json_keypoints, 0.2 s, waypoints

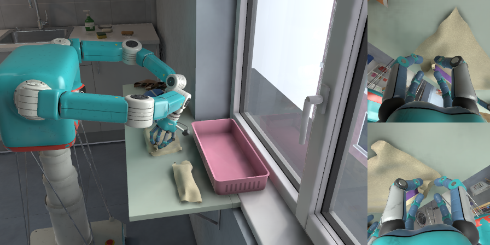R 439 -97 45, -42 0 -91, -91 -6 42, 35, tips 0 -24 123, 24 0 123, 0 24 123, -24 0 123. L 452 79 46, -42 0 -91, 91 0 -42, 35, tips 0 24 123, 24 0 123, 0 -24 123, -24 0 123. Base. Camera 335 -1285 768, 15 87 -47, 98 -18 -1
{"right": {"points": [489.0, -97.3, 154.1, 463.9, -95.8, 33.6, 413.7, -99.2, 56.7], "thumb": [0.0, -24.4, 123.3], "index": [24.0, 0.0, 123.2], "middle": [0.0, 24.3, 123.3], "ring": [-24.3, 0.0, 123.1]}, "left": {"points": [502.5, 78.2, 154.6, 477.3, 78.4, 34.1, 427.2, 78.6, 57.2], "thumb": [0.0, 24.3, 123.1], "index": [24.1, 0.0, 123.0], "middle": [0.0, -24.2, 123.3], "ring": [-24.3, 0.0, 123.4]}, "base": [0.0, 0.0, 0.000]}

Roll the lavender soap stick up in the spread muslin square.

{"right": {"points": [489.8, -98.7, 172.3, 475.8, -98.7, 49.8, 422.8, -99.5, 68.8], "thumb": [0.0, -25.1, 123.3], "index": [24.8, 0.0, 123.2], "middle": [0.0, 25.0, 123.3], "ring": [-25.1, 0.0, 123.1]}, "left": {"points": [502.5, 81.7, 173.6, 487.6, 81.6, 51.3, 435.0, 81.8, 70.5], "thumb": [0.0, 24.6, 123.0], "index": [24.8, 0.0, 123.0], "middle": [0.0, -25.0, 123.3], "ring": [-25.0, 0.0, 123.4]}, "base": [-0.1, 0.0, 0.000]}
